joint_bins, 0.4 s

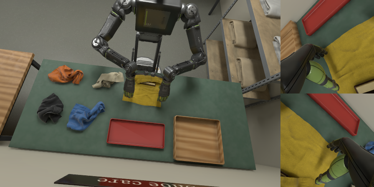R joints 61 31 -66 96 44 -85 55, 531 -114 55, -18 -1 -98, 98 2 -18, 93, tips 15 -8 124, 21 100 126, 4 100 126, -12 100 122, -28 99 105. L joints 58 27 -61 94 40 -88 54, 535 100 57, -18 0 -98, -98 1 18, 93, tips 15 7 124, 21 -101 125, 4 -101 125, -12 -100 122, -28 -99 105. Torso joints 457. Base. Camera 899 -91 1005, -34 4 -94, -9 99 8

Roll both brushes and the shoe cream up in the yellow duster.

123 131 126 128 110 147 128 249 128 128 128 128 128 128 128 128 128 128 128 128 128 128 128 128 127 121 121 112 150 129 249 128 128 128 128 128 128 128 128 128 128 128 128 128 128 128 128 128 128 128
